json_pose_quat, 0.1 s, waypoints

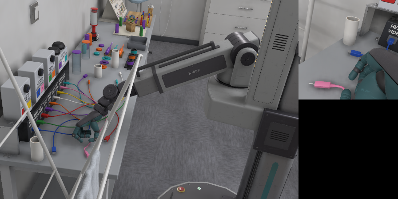R 555 335 24, -24 43 -87, 88 48 0, 6, tips 17 30 104, 18 65 105, 7 36 87, -9 31 78, -18 32 70. Base. Camera 51 1366 874, 22 -85 -48, -95 -30 10
{"arm": {"position": [0.555, 0.335, 0.024], "rotation": [0.218, -0.494, -0.832, -0.128], "gripper": 0.006, "thumb": [0.017, 0.030, 0.104], "index": [0.018, 0.065, 0.105], "middle": [0.007, 0.036, 0.087], "ring": [-0.009, 0.031, 0.078], "little": [-0.018, 0.032, 0.070]}, "base": [0.000, 0.000, 0.000]}

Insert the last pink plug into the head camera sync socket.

{"arm": {"position": [0.557, 0.341, 0.024], "rotation": [0.229, -0.423, -0.870, -0.112], "gripper": 0.007, "thumb": [0.017, 0.029, 0.105], "index": [0.017, 0.065, 0.105], "middle": [0.007, 0.037, 0.087]}}
